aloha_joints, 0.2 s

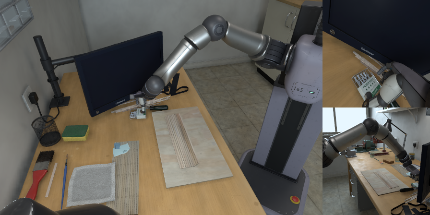R joints 133 38 -19 76 114 51 -46, 424 -583 41, 17 -15 -97, -58 -81 2, 35, tips 13 7 93, 13 71 94, 5 37 59, -8 35 52. Torso joints 645. Camera 1024 -15 648, -65 -48 -59, -57 82 -4
[2.322, 0.659, -0.336, 1.331, 1.993, 0.891, -0.811, 0.43, 0.013, 0.007, 0.093, 0.013, 0.071, 0.094, 0.005, 0.037, 0.059, -0.008, 0.035, 0.052, 0.645]

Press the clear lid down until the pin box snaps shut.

[2.474, 0.673, -0.401, 1.501, 1.826, 0.736, -1.036, 0.43, 0.013, 0.007, 0.093, 0.013, 0.071, 0.094, 0.005, 0.037, 0.062, -0.008, 0.034, 0.056, 0.645]
